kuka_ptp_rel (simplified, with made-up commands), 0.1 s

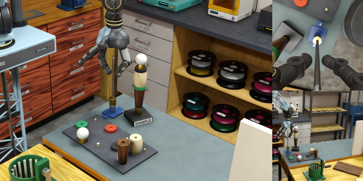R joints 22 23 45 116 -21 49 -158, 593 149 1072, 0 0 -100, -97 -23 0, 16, tips 0 -22 176, 30 124 157, 0 17 178, -30 124 157. Torso joints 532. Base. Camera 1508 -875 1760, -54 69 -49, 77 63 4

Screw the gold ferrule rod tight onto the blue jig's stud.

GRIP(8.2)
SET_thumb({thumb_x 0.0, thumb_y 1.6, thumb_z -0.2})
SET_middle({middle_x 0.0, middle_y -2.4, middle_z 0.1})
